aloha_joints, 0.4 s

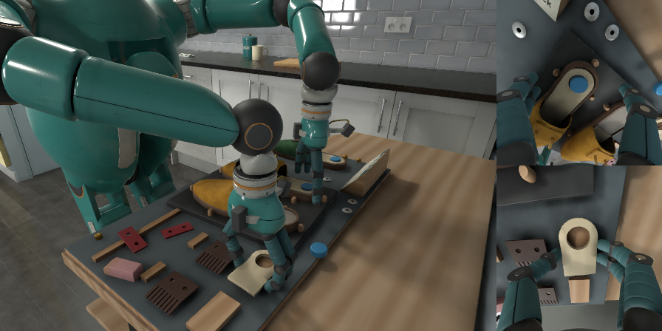R joints 85 42 -83 68 -90 73 -136, 566 -174 831, 1 1 -100, 100 -2 1, 49, tips 0 -33 146, 12 33 147, -12 32 147. L joints 100 36 -101 75 -75 66 3, 530 87 864, -1 0 -100, 61 -79 0, 122, tips 0 71 146, 12 -69 147, -12 -68 147. Torso joints 478. Base. Camera 778 -489 1192, -53 73 -43, 81 58 0
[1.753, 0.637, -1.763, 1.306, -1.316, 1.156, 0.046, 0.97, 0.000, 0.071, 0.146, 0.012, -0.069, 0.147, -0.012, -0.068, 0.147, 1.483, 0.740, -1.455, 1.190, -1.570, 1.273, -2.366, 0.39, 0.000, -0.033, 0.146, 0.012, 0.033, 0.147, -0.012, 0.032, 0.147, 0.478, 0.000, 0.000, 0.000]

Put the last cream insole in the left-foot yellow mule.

[1.767, 0.693, -1.759, 1.347, -1.308, 1.163, 0.070, 0.74, 0.000, 0.057, 0.145, 0.012, -0.052, 0.146, -0.012, -0.052, 0.146, 1.483, 0.740, -1.455, 1.190, -1.570, 1.273, -2.367, 0.31, 0.000, -0.029, 0.145, 0.012, 0.028, 0.146, -0.012, 0.028, 0.146, 0.478, 0.000, 0.000, 0.000]
